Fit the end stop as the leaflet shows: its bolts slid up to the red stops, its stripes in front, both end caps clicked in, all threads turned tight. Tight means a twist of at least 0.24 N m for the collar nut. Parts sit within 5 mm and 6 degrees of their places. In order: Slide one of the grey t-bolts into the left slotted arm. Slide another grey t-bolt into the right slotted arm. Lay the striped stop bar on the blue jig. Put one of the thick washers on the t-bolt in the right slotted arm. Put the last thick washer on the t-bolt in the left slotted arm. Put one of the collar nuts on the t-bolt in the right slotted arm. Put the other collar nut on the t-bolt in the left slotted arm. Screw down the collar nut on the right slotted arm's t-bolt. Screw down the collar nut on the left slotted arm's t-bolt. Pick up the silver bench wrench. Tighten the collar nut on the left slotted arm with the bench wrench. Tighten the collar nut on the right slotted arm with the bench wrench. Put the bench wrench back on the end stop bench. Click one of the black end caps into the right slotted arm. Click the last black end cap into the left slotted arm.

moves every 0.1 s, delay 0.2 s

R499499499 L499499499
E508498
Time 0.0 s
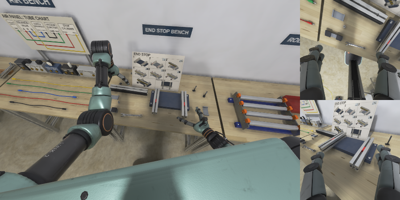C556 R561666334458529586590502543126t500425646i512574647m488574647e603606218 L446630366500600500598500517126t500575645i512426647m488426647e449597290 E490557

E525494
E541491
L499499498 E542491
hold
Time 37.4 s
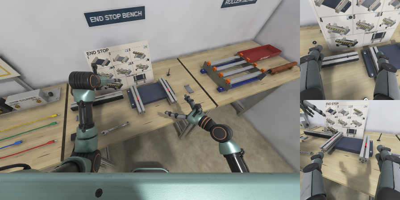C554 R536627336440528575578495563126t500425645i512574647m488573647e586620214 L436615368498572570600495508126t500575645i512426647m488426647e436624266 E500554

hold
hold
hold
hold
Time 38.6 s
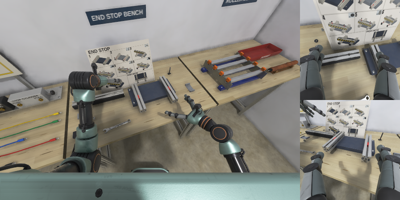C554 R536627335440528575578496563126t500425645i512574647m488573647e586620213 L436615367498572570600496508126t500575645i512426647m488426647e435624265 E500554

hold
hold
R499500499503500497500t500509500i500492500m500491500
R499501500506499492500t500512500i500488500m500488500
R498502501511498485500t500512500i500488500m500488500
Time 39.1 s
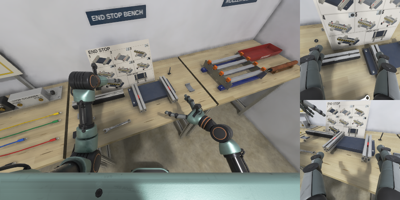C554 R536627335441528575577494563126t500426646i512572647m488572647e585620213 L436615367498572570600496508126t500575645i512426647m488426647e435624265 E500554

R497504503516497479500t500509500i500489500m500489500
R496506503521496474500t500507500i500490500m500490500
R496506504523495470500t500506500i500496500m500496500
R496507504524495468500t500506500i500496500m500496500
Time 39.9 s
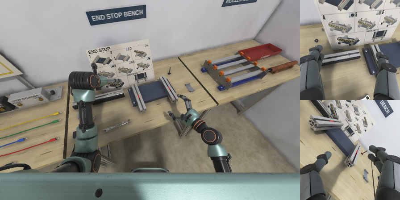C554 R534632339451521585531414540091t500443646i512552647m488551647e567623210 L436615367498572570600496508126t500575645i512426647m488426647e435624265 E500554

R498507501523496471500t500500499m500502500
R498511502518496477500t500501500i500499500m500499500
R498517504510498486500t500500499i500501500m500502500
R498519503504499494500t500502500m500501500
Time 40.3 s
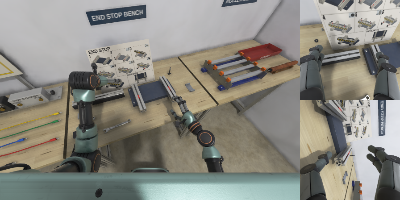C554 R533637340453514587496401514089t500445646i512551647m488551647e562624209 L436615367498572570600495508126t500575645i512426647m488426647e436624265 E500554

R499516501i500501500
R500510499t500501500
hold
hold
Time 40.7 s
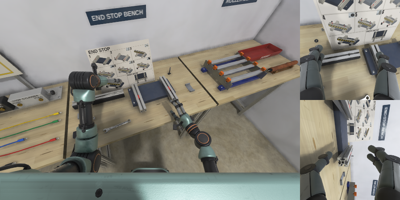C554 R532643341453514587494401512088t500447646i512552647m488552647e560624210 L436615367498572570600495508126t500575645i512426647m488426647e435624265 E500554

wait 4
E497500
E482501
E456501
E423503
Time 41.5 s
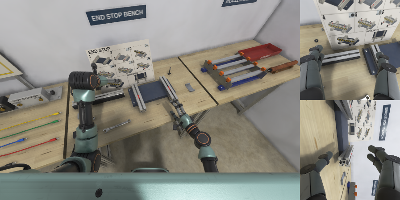C554 R531643341452514587493401512088t500447646i512552647m488552647e561624211 L434615366497572569599495509126t500575645i512426647m488426647e435624264 E499554

E392504
E366505
E348505
E339505
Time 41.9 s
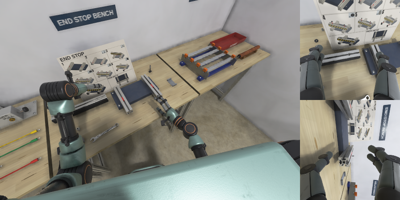C555 R488642346423514562489401509088t500447646i512552647m488552647e564624237 L388615333471572563589495546126t500575645i512426647m488426647e428623238 E477555

E340505
E349505
E368505
E397504
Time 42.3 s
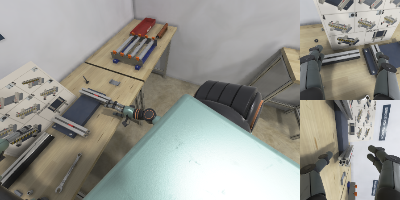C556 R427642321401514509486401502088t500447646i512552647m488552647e551624273 L352615255441572537549495587126t500575645i512426647m488426647e437623199 E443556

E431503
hold
hold
hold
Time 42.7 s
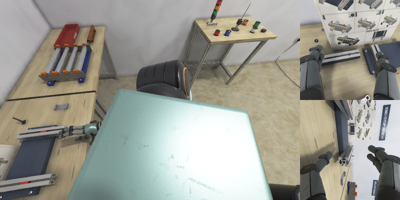C557 R396642282407514466487401495088t500447646i512552647m488552647e529623292 L357615190431572508506495600126t500575645i512426647m488426647e458623176 E418557

hold
hold
hold
hold
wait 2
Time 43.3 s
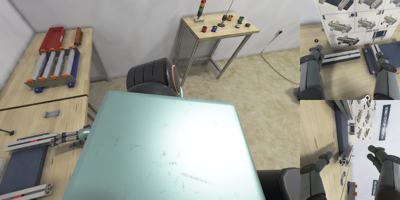C557 R396642280408514464487401495088t500447646i512552647m488552647e528623292 L357615188431572506504495600126t500575645i512426647m488426647e459623175 E417557

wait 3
E505499
E522499
E550498
E583497
E614496
E638495
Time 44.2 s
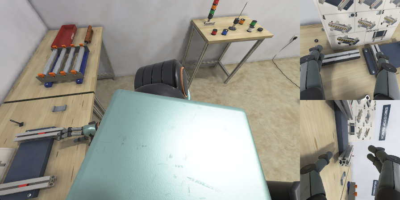C556 R408642301402514485486401498088t500447646i512552647m488552647e540624285 L351615219434572521526495597126t500575645i512426647m488426647e447623185 E429557

E656495
E664494
E661494
E647495
